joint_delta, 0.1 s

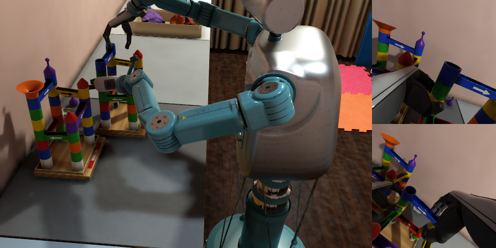R joints 98 34 -65 82 64 -82 38, 644 -184 1074, 0 7 -100, 99 11 1, 46, tips 15 16 124, 21 77 125, 4 77 125. L joints 76 10 -76 79 8 -51 136, 680 -77 964, 43 -77 -47, -87 -49 0, 31, tips 14 -23 124, 20 -69 125, 4 -69 125. Torso joints 254. Base. Camera 173 1119 1663, 12 -81 -57, -98 -18 4

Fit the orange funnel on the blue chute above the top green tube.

R440543507630483507591501t500500500i500499500m500500500 L499500500500499501501485t504467488i500522492m500510497 T501 B500500500
